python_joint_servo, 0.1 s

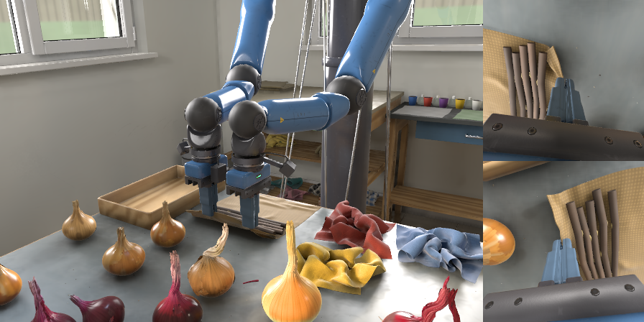R joints -21 36 56 0 -92 -69, 603 -17 46, 0 0 -100, -100 0 0, 2. L joints -12 30 65 0 -96 -78, 603 99 48, 0 0 -100, 100 0 0, 2. Torso joints 655. Base. Camera 1262 589 452, -75 -58 -31, -60 80 -3
right.servo_j([-0.362, 0.622, 0.982, 0.003, -1.606, -1.205])
right.gripper.move(0.002)
left.servo_j([-0.218, 0.532, 1.141, 0.005, -1.672, -1.355])
left.gripper.move(0.002)
torso.move(0.655)
base.move(0.000, 0.000, 0.000)

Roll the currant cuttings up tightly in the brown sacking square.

right.servo_j([-0.358, 0.653, 0.930, 0.002, -1.583, -1.209])
right.gripper.move(0.003)
left.servo_j([-0.214, 0.559, 1.097, 0.004, -1.655, -1.359])
left.gripper.move(0.003)
